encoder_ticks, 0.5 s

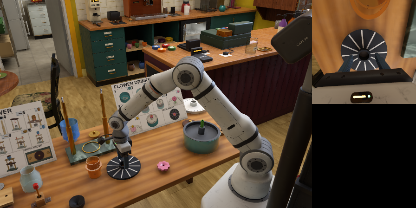R joints -26 36 100 0 44 -46, 555 255 41, 0 0 -100, 95 -30 0, 68. Torso joints 394. Base. Camera -173 786 818, 61 -63 -48, -73 -69 -1
1749,2460,3183,2053,2546,1522,68,394,0,0,2048

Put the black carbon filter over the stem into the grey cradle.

1749,2478,3188,2055,2519,1519,18,394,0,0,2048
